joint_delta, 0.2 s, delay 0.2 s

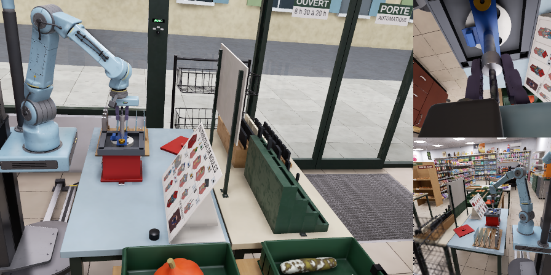R joints 43 9 17 116 -21 64 -130, 403 -184 1059, 0 0 -100, 100 -2 0, 24. Torso joints 502. Base. Camera 433 -1578 1625, 22 88 -42, 98 -20 9

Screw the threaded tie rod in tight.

R462496467503508499781476 B500500500
